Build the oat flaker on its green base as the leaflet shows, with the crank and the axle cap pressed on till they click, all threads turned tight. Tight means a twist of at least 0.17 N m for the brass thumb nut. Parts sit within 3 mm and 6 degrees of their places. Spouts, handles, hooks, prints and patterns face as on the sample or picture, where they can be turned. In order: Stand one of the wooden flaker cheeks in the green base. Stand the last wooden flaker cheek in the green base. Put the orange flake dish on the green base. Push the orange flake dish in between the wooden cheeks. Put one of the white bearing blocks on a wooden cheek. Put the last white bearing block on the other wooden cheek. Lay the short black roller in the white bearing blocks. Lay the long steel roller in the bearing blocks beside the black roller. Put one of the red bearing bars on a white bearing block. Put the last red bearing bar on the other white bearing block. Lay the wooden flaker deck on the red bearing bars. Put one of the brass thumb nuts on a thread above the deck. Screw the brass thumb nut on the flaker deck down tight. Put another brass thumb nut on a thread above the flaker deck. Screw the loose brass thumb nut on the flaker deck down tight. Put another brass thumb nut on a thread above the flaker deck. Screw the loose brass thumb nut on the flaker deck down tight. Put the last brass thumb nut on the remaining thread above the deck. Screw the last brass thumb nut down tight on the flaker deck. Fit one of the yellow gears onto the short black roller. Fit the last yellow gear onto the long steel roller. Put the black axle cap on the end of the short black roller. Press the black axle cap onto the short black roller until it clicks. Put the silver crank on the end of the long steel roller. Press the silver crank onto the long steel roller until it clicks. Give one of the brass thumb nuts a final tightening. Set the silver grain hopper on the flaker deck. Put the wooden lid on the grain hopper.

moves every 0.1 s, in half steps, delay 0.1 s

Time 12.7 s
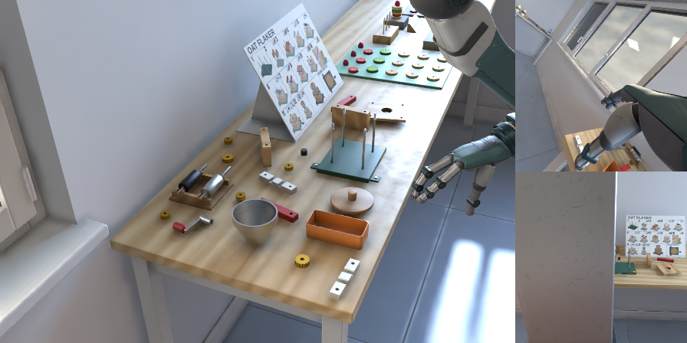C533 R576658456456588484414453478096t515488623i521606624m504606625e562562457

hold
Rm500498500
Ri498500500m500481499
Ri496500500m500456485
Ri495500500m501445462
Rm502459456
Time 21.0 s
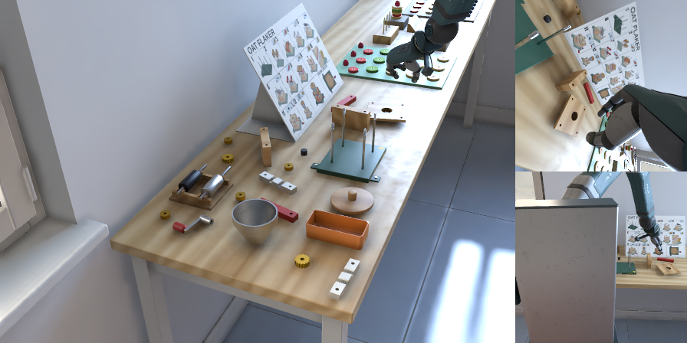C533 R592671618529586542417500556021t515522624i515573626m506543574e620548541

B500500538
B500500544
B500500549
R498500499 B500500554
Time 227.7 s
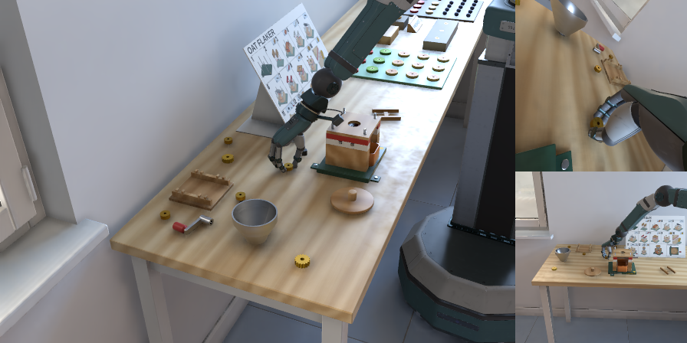C533 R511710574500600500406500466017t515530624i521563626m504561625e599598609

hold
R502476501
R509450499
R529426499
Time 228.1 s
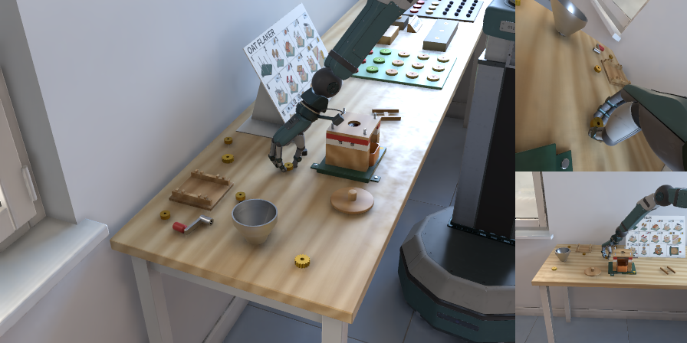C533 R511708574500600500406500466016t515530624i521563626m504561625e599596609

R549414501500498500500
R558406503501496498500
R558404501501496498500
R556404500
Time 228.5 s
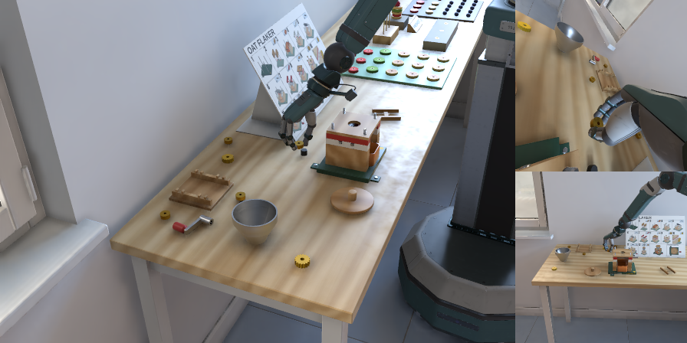C533 R520691574499600500406499465016t515530624i521563626m504561625e604575610

R558408501501496498500
R564432503501496498500
R568462505501496498500
R549500501
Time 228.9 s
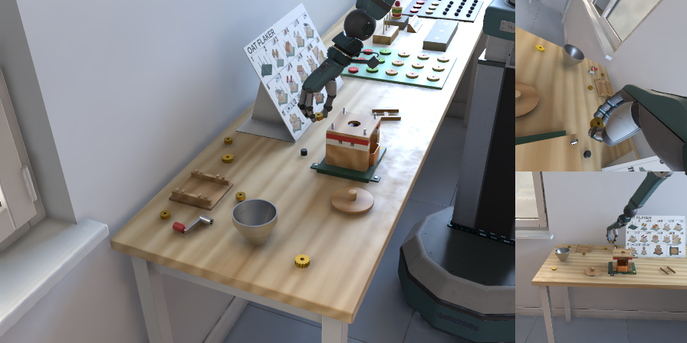C533 R533672575499600500407499462016t515530624i521563626m504561625e614555612

R524526499501498498500
R507524499
R501508498
hold
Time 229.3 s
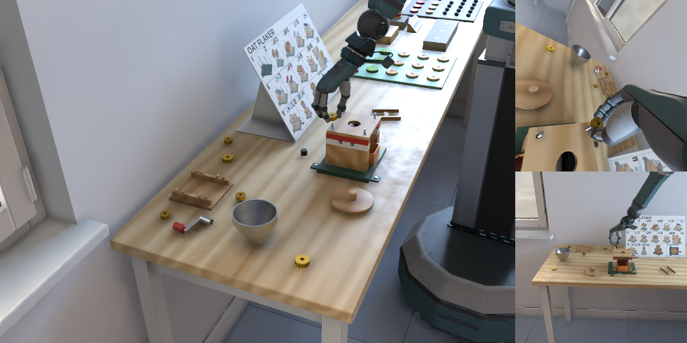C533 R539675575500600500408500461016t515530624i521563626m504561625e616553611

hold
R502510501
R504518500501498503500
R504520500
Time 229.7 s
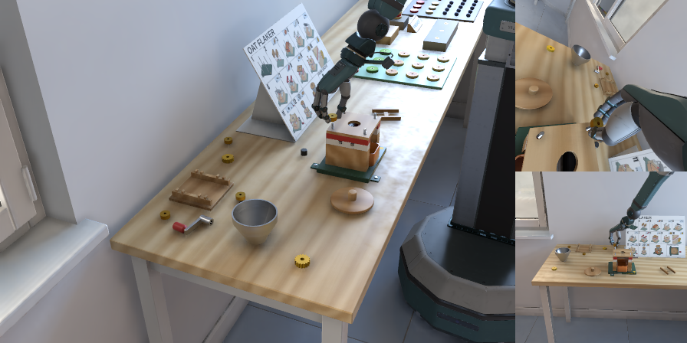C533 R540675575500600500408500461016t515530624i521563626m504561625e615554611

R502516501
R500514500
R500512500
R500508500
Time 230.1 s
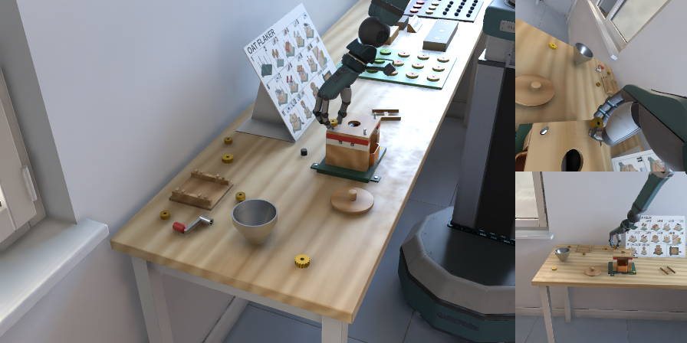C533 R540679575499600500408499460016t515531624i521563626m504561625e614556610

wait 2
Rt501510497i499492497
Rt500503499i500497499m500499499
Rt500499500i500501500m500501500
Rt500497500i500503500m500503500
Rt500495500i500505500m500505500
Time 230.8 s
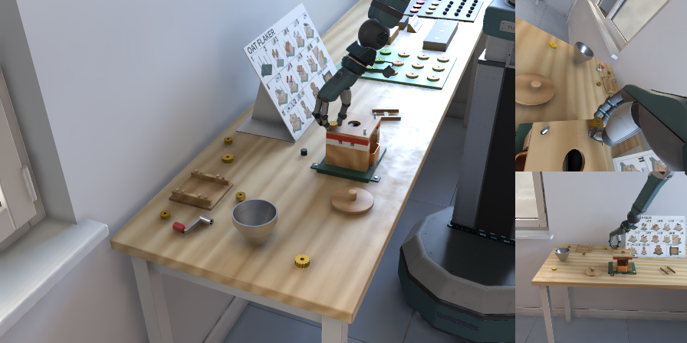C533 R540680575499600500408499460018t515530624i521564626m504562625e614557610

Rt500494500i500506500m500508500
Rt500497500i500503500
Rm500503500
hold
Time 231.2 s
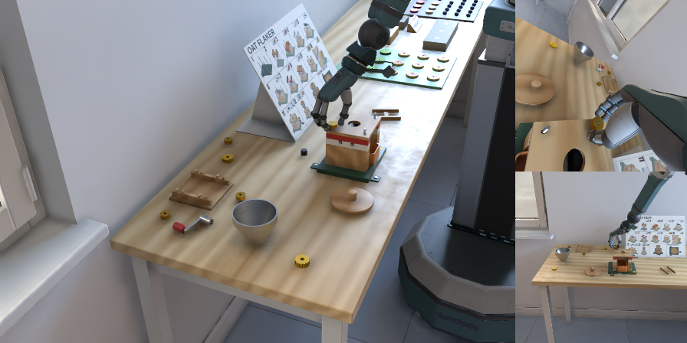C533 R540680575499600500408499460030t515524624i521570626m504569625e614557610

Ri500499500
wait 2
R507502483498498499500
R515502469499496497500
R529502473501494498500
R534500486
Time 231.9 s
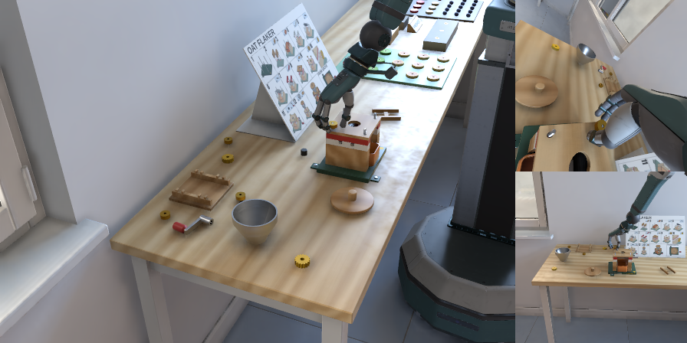C533 R542681572500600500409500459030t515524624i521569626m504570625e614557609

R511498515500502500500
R482500542500510500500
R476502562500512500500m500497499
R481502566500512500500m500493498
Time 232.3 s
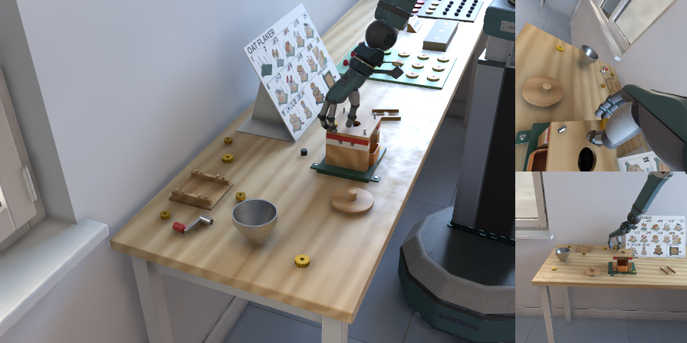C533 R544680573500600500409500460033t515524624i521569626m504575627e615555609

R466500535i499495499m500494499
R448500495i499492498m500499500
R468502467500496500500i500498499
R505502457500492500500
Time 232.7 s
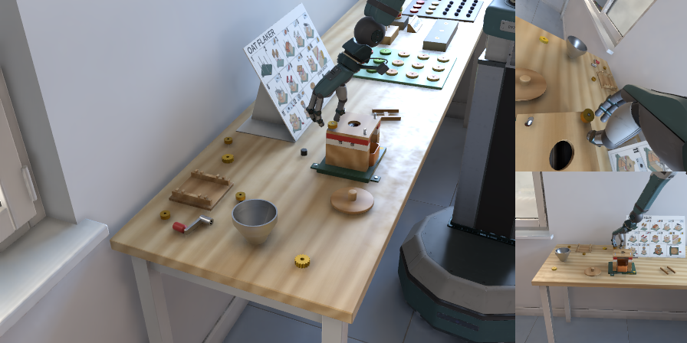C533 R536680580500600500406500465029t515524624i521569625m504568625e612558612

R518498451500490500500m500501500
R516498446500490500500t506502500
R534498465t508507500
R558500496500496500500t505508499
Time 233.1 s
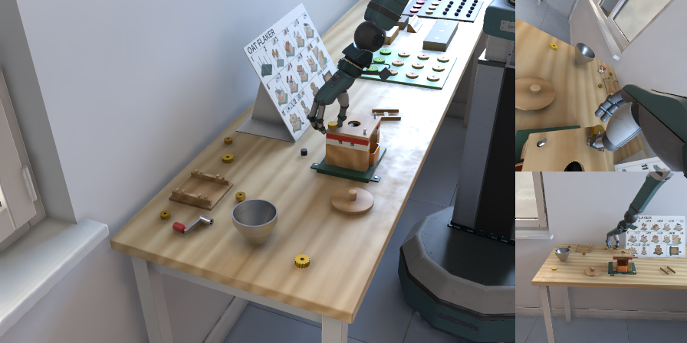C533 R538681570500600500409500458035t513519625i521568625m504569625e613559608

R534498532499502502500t500502500
R492498551500510500500
R476502562501514498500
R479504565501512498500m499493498
